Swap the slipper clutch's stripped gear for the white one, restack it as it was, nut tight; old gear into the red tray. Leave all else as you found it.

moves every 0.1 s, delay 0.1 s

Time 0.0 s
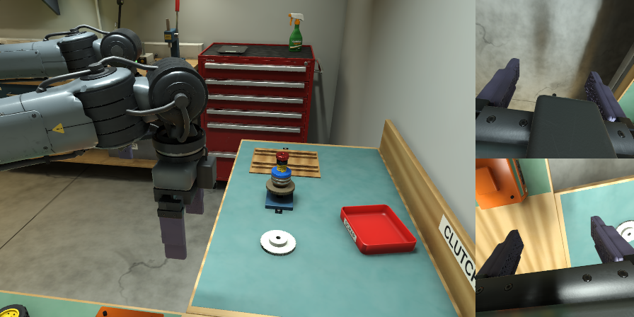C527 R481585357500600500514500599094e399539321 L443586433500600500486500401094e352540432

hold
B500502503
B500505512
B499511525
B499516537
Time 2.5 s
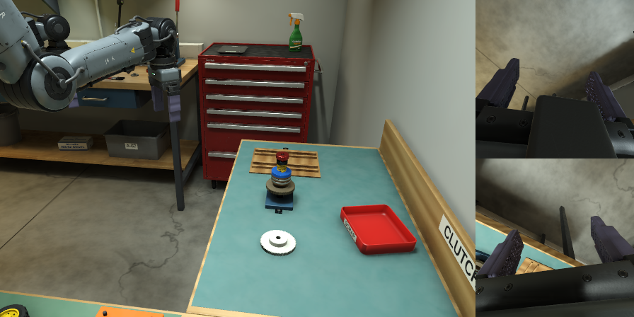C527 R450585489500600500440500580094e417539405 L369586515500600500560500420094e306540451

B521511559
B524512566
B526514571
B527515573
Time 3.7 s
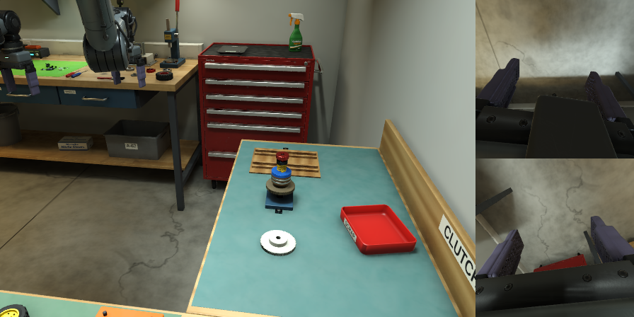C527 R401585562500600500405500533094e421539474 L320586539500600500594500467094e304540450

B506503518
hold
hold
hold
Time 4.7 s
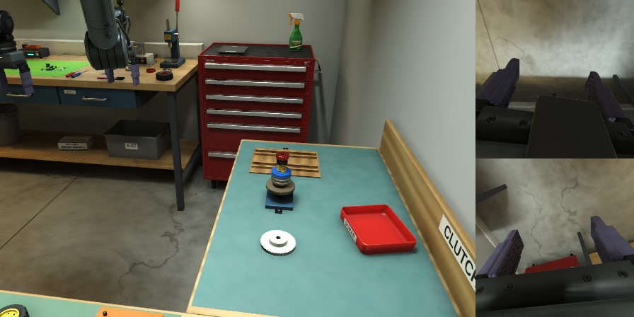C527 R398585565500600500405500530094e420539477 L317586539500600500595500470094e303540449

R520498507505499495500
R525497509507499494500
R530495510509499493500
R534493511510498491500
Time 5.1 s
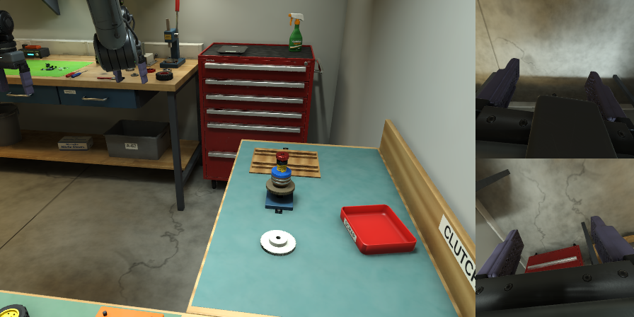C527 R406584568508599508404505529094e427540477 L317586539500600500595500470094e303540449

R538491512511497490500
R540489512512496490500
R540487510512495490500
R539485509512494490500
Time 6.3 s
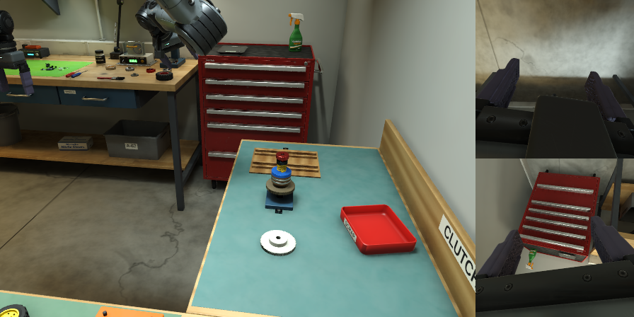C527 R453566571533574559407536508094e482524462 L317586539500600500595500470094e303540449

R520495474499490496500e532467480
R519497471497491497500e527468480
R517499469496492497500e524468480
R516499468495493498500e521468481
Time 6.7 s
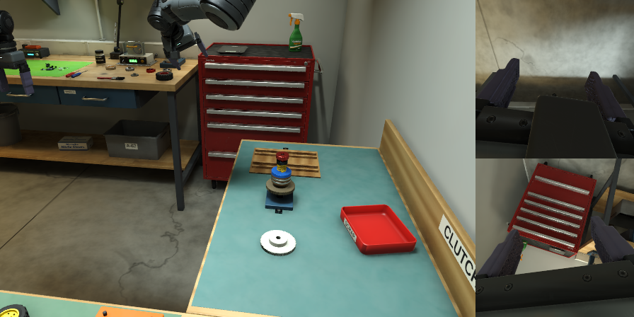C527 R462564559528572563409542493094e497509453 L317586539500600500595500470094e303540449

R515500467494494499500e517470481
R514501468494496499500e514472483
R512501470494497499500e512475485
R511500473495497499500e508478486
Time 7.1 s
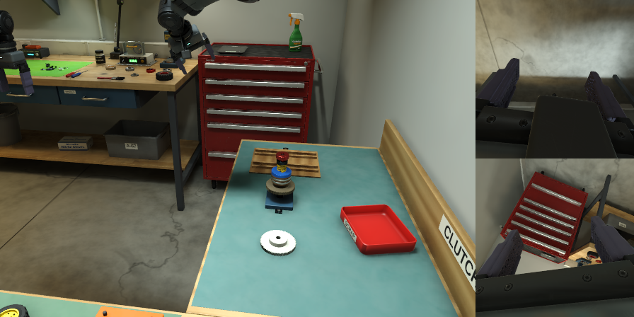C527 R469564545525577559412543481094e505495444 L317586539500600500595500470094e303540449

R509500477495498499500e507482488
R507501481496499500500e504485492
R505501487497499500500
R503500491
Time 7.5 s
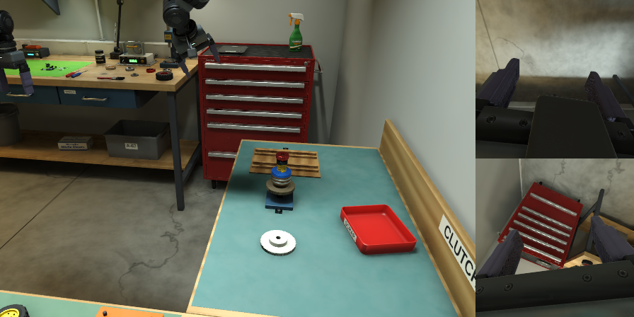C527 R473564534524580554413542476094e508486439 L317586539500600500595500470094e303540449

hold
hold
hold
R502501499499501500500
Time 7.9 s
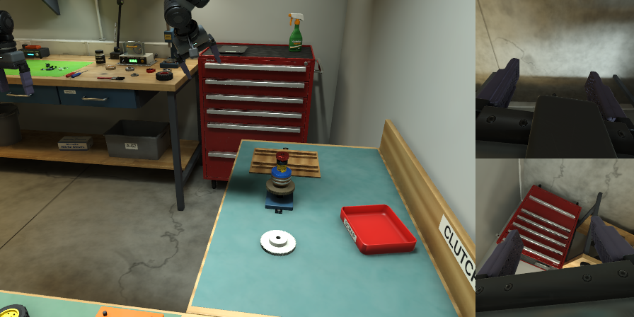C527 R474564532523581553413542474094e508484438 L317586539500600500595500470094e303540449

R508502496498502501500
R518503491497503502500
R529504483495505502500e504480490
R538504475494508504500e504472486
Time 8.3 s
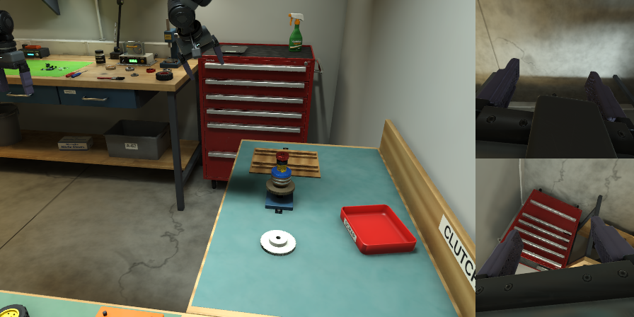C527 R479565529524584549411539476094e509480435 L317586539500600500595500470094e303540449

R548503467492512505500e503468482
R555500456490516506500
R558496446490521508500
R558492437490525509500e494462468
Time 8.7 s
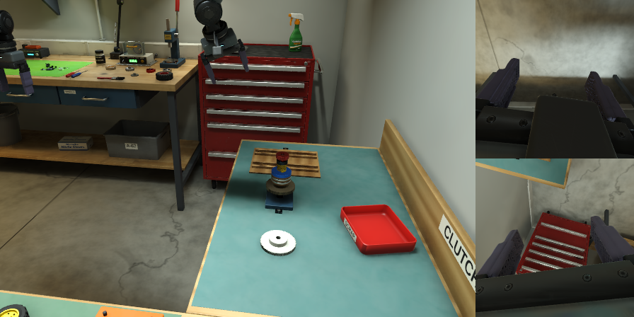C527 R498565515525590536406531488094e510468428 L317586539500600500595500470094e303539449

R554487430490528510500e489465464
R546484426492531511500e485470462
R536482425494533511500e482474463
R524482428495533511500e480480464
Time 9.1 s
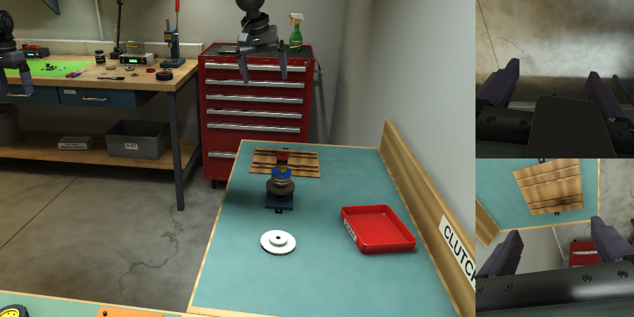C527 R522560484520597513405517527094e505452413 L317586539500600500595500470094e303540449

R514483435496531511500e480484468
R507485444498528510500e481488473
R502488456499523508500e483492477
R499491469499517506500e487495483
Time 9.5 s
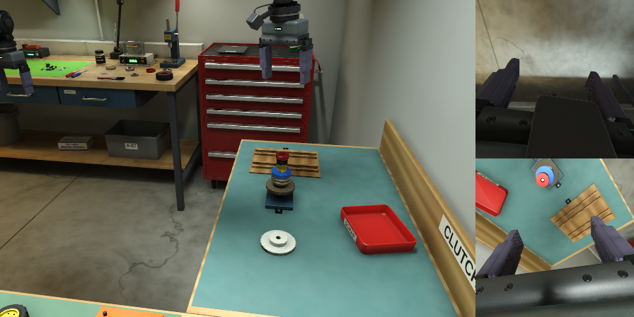C527 R529552452505600501430503571094e494444395 L317586539500600500595500470094e303540449

R498495481500510504500
R499498492500504502500
hold
hold
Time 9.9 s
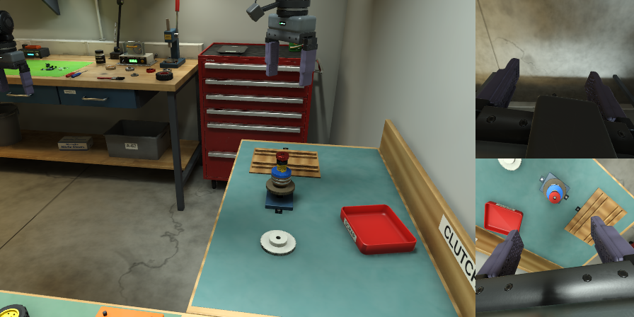C527 R528550445500600500440500580094e491443393 L317586538500600500595500470094e303540449

hold
hold
R500502500 L500502500
R500507500e500508500 L500507500e500508500
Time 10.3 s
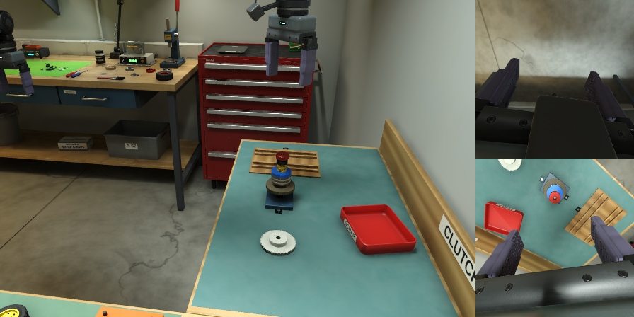C527 R528550445500600500439500580094e492443393 L317586539500600500595500470094e303540449

R500514500e500515500 L500514500e500515500
R500519501e500519500 L500519500e500519500
R500523500e501521501 L500523500e500519500
R500524500e501521501 L500523500e500520500
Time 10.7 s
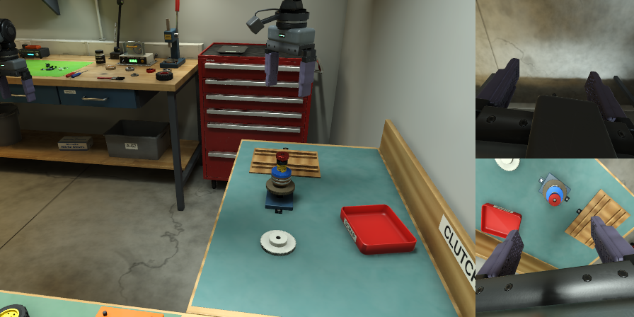C527 R528557445500600500439500580094e492448393 L317593539500600500595500470094e303545449

R500522500e501520501 L500522500e500520500
R500521500e500520501 L500521500e501520500
R500520500e500520500 L500520500e500520500
R500520500e500520500 L500520500e500520500
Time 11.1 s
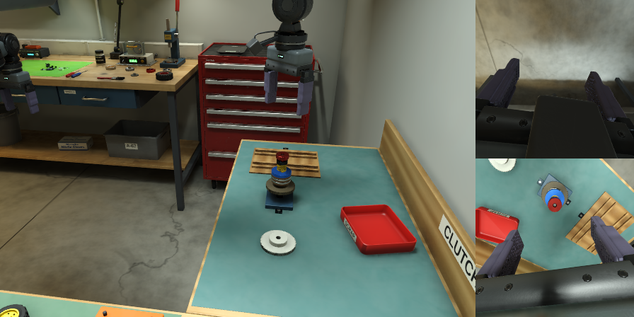C527 R528567445500600500439500580094e492458393 L317604539500600500595500470094e303554449

R500519500e500520500 L500519500e500520500
R500519500e500520500 L500519500e500520500
R500519500e500520500 L500519500e500520500
R500519500e500520500 L500519500e500520500
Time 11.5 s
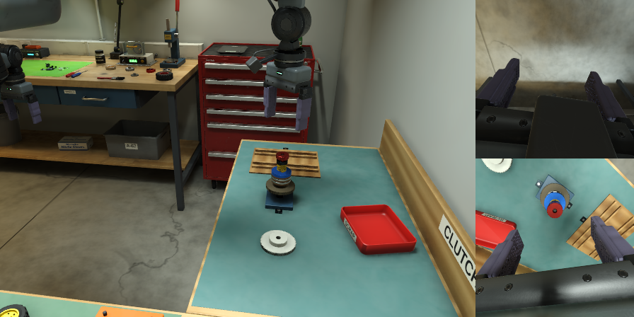C527 R528577445500600500439500580094e492469393 L317613539500600500595500470094e303565449

R500520500e500520500 L500520500e500520500
R500520500e500520500 L500520500e500520500
R500518500e500520500 L500518500e500520500
R500514500e498519498 L500514500e500520501
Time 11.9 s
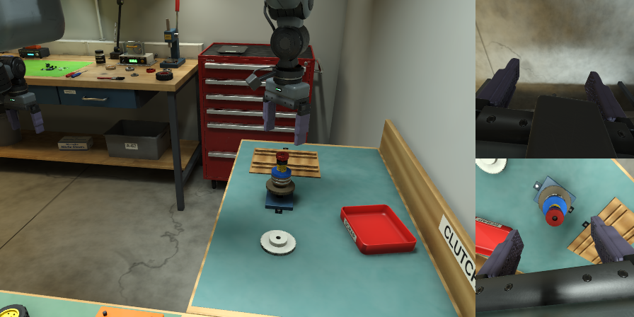C527 R528586445500600500439500580094e492478393 L317622539500600500595500470094e303574449

R500508500e498513498 L500508500e500514501
hold
hold
hold
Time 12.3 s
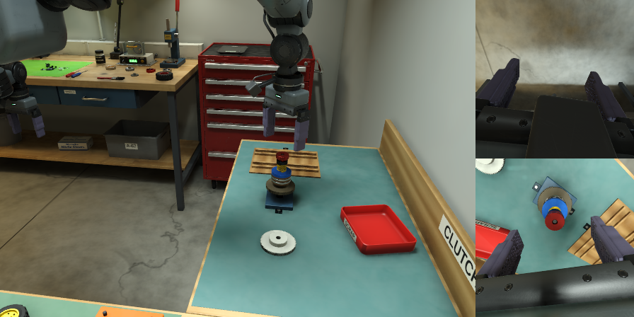C527 R528588445500600500439500580094e492481393 L317624539500600500595500470094e303578449

L500501500
hold
R500504500500500500460
R500511500500500500460
R500517500500500500460
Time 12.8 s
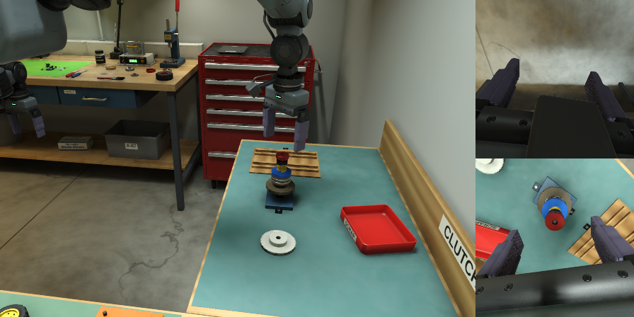C527 R528588445500600500439500580094e492481393 L317624539500600500595500470094e303578449

R500521500
R501520500500500500464
R500516500
R500510500
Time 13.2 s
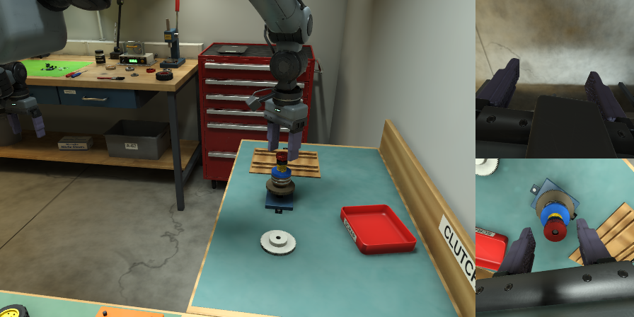C527 R528597445500600500439500580054e495484396 L317624539500600500595500470094e303578449

R500504500
hold
hold
R500500500500500500460
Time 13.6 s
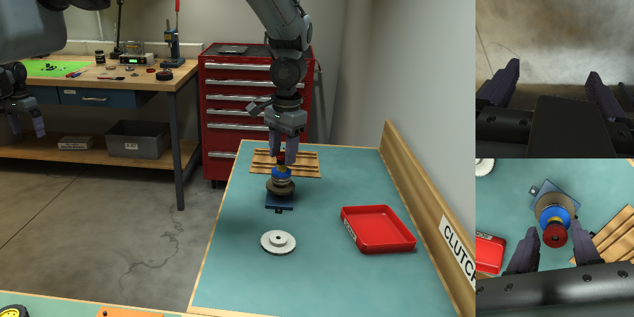C527 R528599445500600500439500580044e495484397 L317624539500600500595500470094e303578449

R500500500500500500460
R500500500500500500470
hold
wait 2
R500500500500478500500
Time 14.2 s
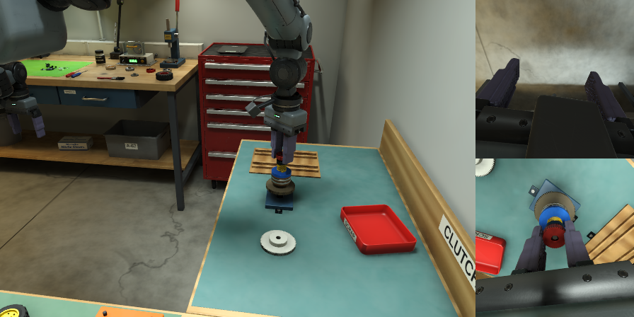C527 R528599445500600500439500580029e495484397 L317624539500600500595500470094e303578449

R500500500500455500500
R500500500500447500500
R500500500500446500500e501496503
R500500500500446500500
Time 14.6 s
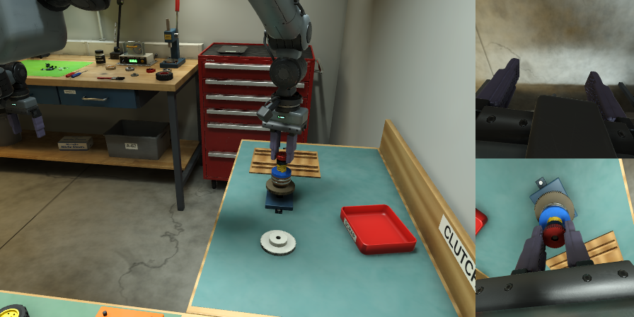C527 R528599445500600500404500527029e496482398 L317624539500600500595500470094e303578449

R500500500500447500500
R500500500500447500500
R500500500500447500500
R500500500500447500500e501495504
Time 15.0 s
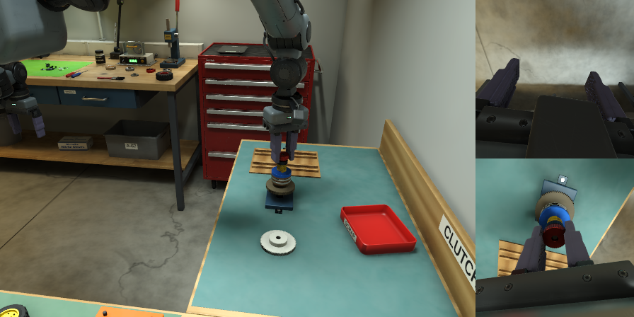C527 R528599445500600500410500457029e497479400 L317624539500600500595500470094e303578449

R499500500500447500500
R499500500500447500500
R499500500500447500500
R499500500500447500500e501495504
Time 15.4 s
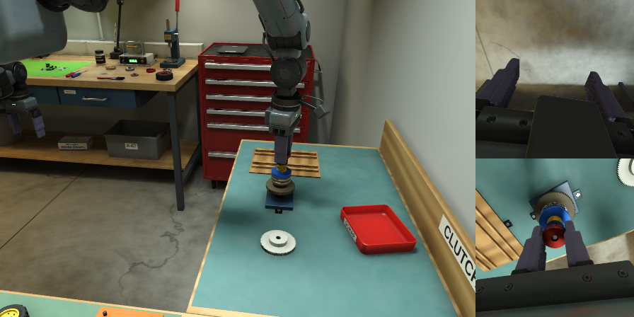C527 R529599445500600500470500405029e497477403 L317624539500600500595500470094e303578449

R499500500500447500500
R499500500500447500500
R499500499500447500500
R499500499500447500500
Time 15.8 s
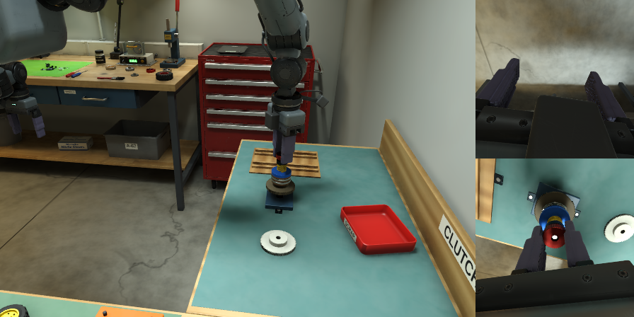C527 R529599445500600500549500413029e498474405 L317624539500600500595500470094e303578449

R499500499500447500500e500494504
R499500499500447500500
R499500499500448500500
R500500499500447500500
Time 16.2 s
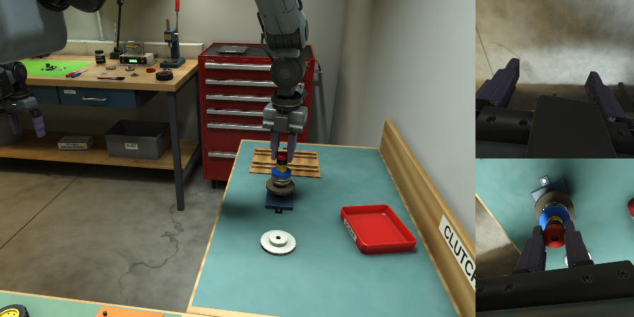C527 R528599445500600500599500486029e498471409 L317624539500600500595500470094e303578449

R500500499500447500500
R500500499500447500500e501495506
R500500499500451500512
R500500499500470500500
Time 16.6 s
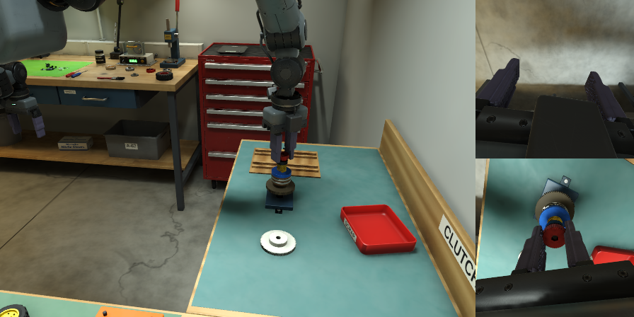C527 R528599445500600500579500562029e499468412 L317624539500600500595500470094e303578449

R500500499500490500500
hold
hold
hold
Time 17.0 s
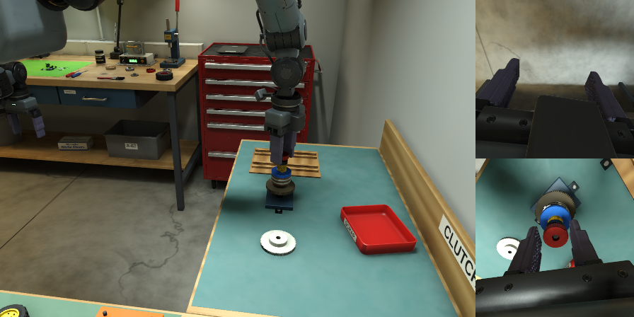C527 R528599445500600500567500575041e499468413 L317624539500600500595500470094e303578449

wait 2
R500500500500521500500
R500500500500543500500
R500500500500550500500
R500500500500551500500e498508490
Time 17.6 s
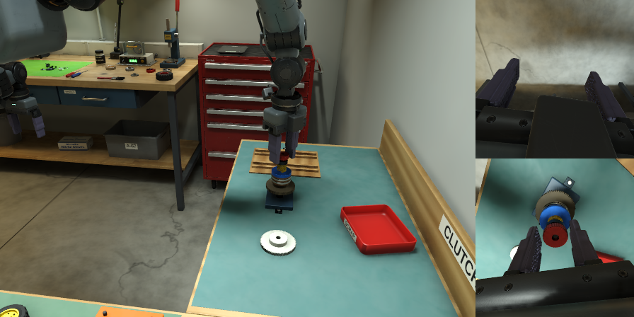C527 R528599445500600500591500540041e499469411 L317624539500600500595500470094e303578449

R500500500500551500500
R500500500500551500500
R500500500500551500500
R500500500500550500500
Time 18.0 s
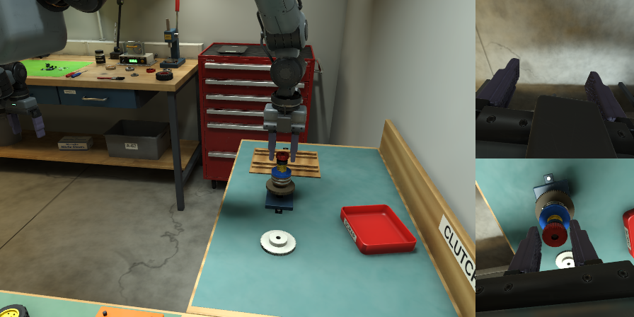C527 R528599445500600500596500473041e498471408 L317624539500600500595500470094e303578449

R500500500500550500500
R500500500500551500500e499508492
R500500500500551500500
R500500500500551500500
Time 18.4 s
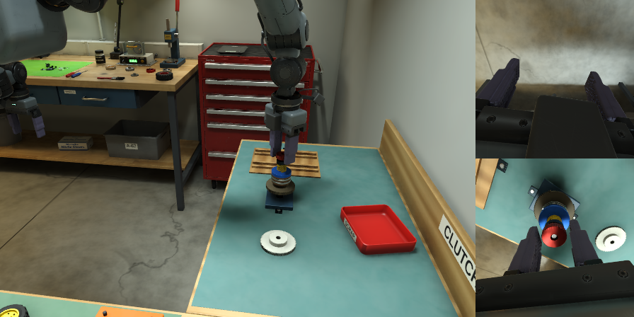C527 R528599445500600500549500413041e498474405 L317624539500600500595500470094e303578449

R500500500500551500500
R500500500500551500500
R500500500500551500500e499508495
R500500500500550500500
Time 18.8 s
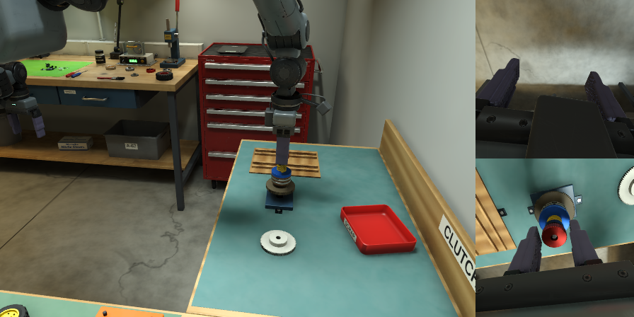C527 R528599445500600500473500404041e497476403 L317624539500600500595500470094e303578449

R500500500500550500500
R500500500500551501500
R500500500500551500500e499509495
R500500500500551500500
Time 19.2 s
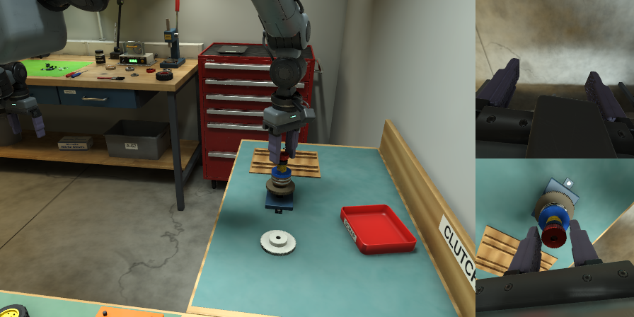C527 R528599445500600500408500460041e496480399 L317624539500600500595500470094e303578449

R500500500500551500500
R501500500500551500500
R500500500500550500500
R500500500500550500500e498508494
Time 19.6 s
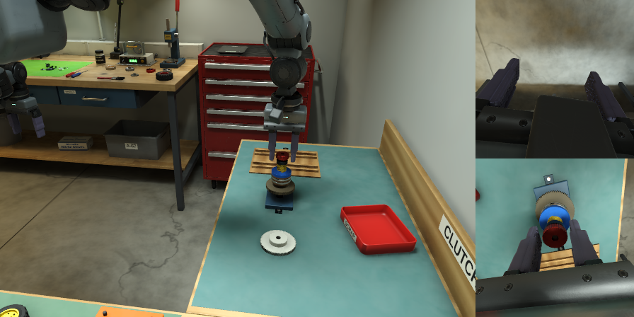C527 R528599445500600500404500527041e496482398 L317624539500600500595500470094e303578449

R500500500500551500500
R500500500500551500500
R500500500500551501500
R500500500500547500500
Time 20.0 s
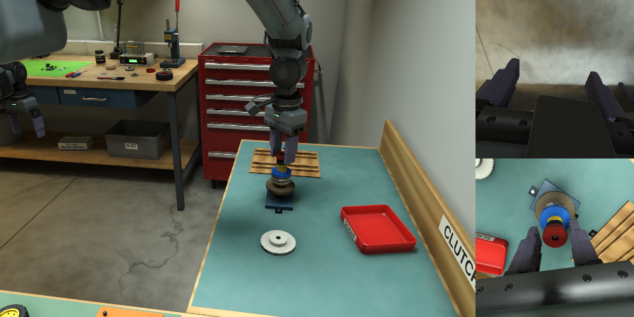C527 R528599445500600500451500587041e495485396 L317624539500600500595500470094e303578449

R500500500500529500500e499506497
hold
hold
R500500501500500500460
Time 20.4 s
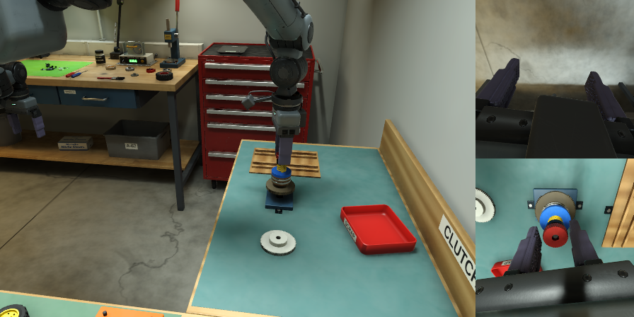C527 R528599445500600500494500600041e495487395 L317624539500600500595500470094e303578449

hold
R500500500
hold
hold
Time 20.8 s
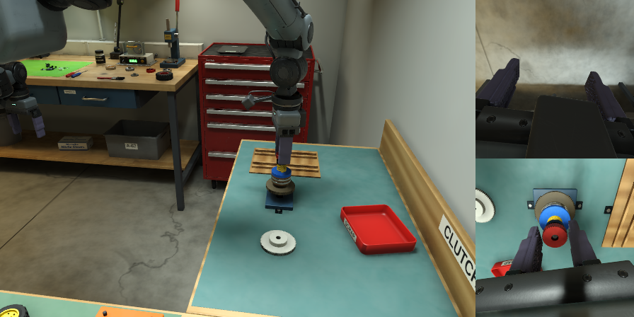C527 R528599445500600500495500600031e495487395 L317624539500600500595500470094e303578449

hold
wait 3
R500500500500478500500
R500500500500456500500
R500500499500450500500
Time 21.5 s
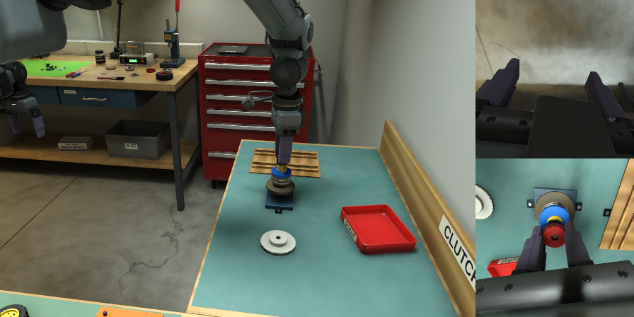C527 R528599445500600500471500596029e495485396 L317624539500600500595500470094e303578449

R500500499500450500500e500496501
R500500499500449500500
R500500499500449500500
R500500499500449500500
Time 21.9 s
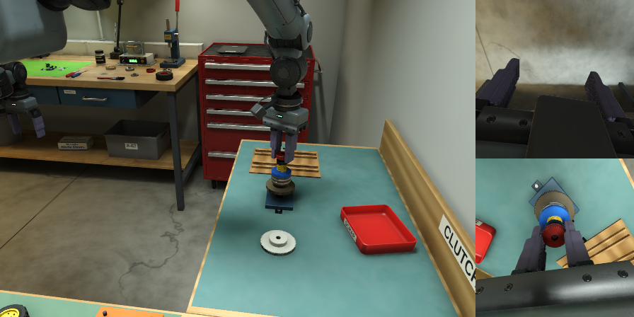C527 R528599445500600500412500548029e496483398 L317624539500600500595500470094e303578449

R500500499500449500500
R500500499500449500500
R500500499500449500500e501495504
R500500499500449500500
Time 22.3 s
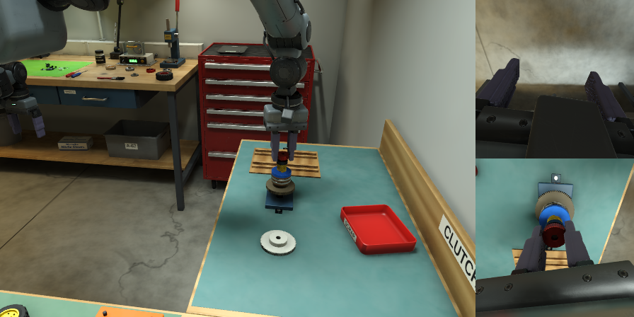C527 R528599445500600500404500471029e496480400 L317624539500600500595500470094e303578449

R500500499500449500500
R500500499500449500500
R500500499500450500500e501496504
R500500499500450500500
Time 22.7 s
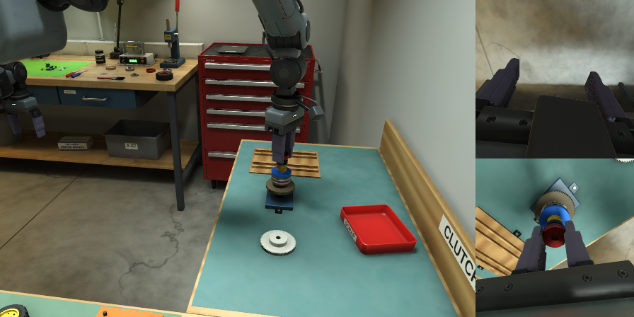C527 R528599445500600500444500417029e497477402 L317624539500600500595500470094e303578449

R500500499500449500500
R500500499500449500500
R500500500500449500500
R500500500500449500500e501496504
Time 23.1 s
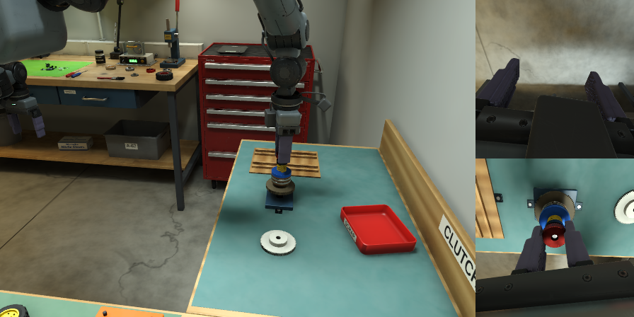C527 R528599445500600500528500404029e498474405 L317624539500600500595500470094e303578449

R500500500500449500500
R500500499500449500500
R500500499500449500500
R500500500500449500500
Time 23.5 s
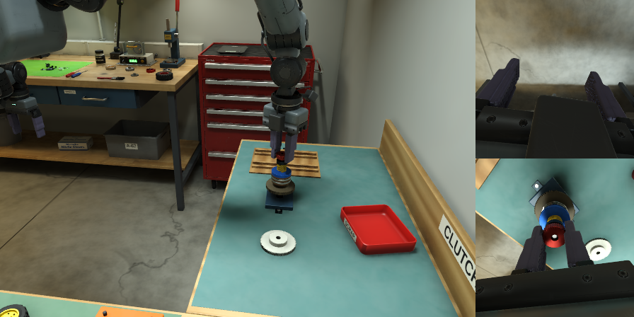C527 R528599445500600500588500453029e498471407 L317624539500600500595500470094e303578449

R500500500500450500500e501496506
R500500500500450500500
R500500500500449500500
R500500500500449500500
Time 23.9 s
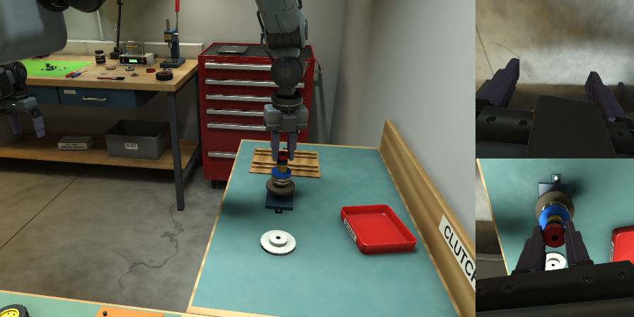C527 R528599445500600500598500519029e498470410 L317624539500600500595500470094e303578449

R500500500500452500512
R500500500500471500500e501498503
R500500500500490500500
hold
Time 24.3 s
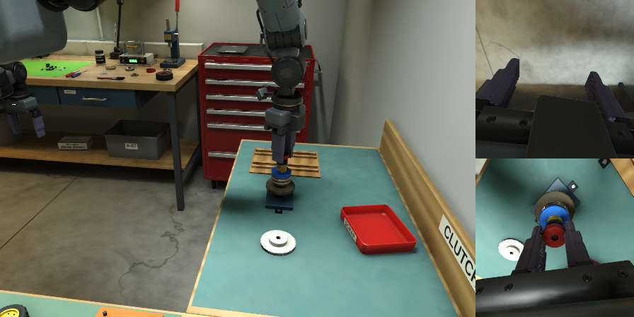C527 R528599445500600500567500575040e499467413 L317624539500600500595500470094e303578449

hold
hold
R500500499500522500500
R500500500500544500500
